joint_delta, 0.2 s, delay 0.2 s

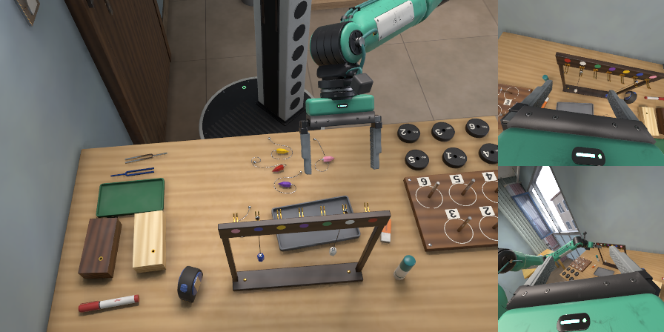R joints 39 -4 -24 109 -96 77 -18, 489 131 1429, -15 99 -7, 97 13 -22, 110. L joints -24 46 30 113 19 -73 -130, 437 691 1128, 46 55 -70, 77 -63 1, 110. Torso joints 893. Camera 818 902 1770, -34 -43 -84, -73 68 -5

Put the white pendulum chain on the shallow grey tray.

R500500500499500500500500 L510505490480501511499460
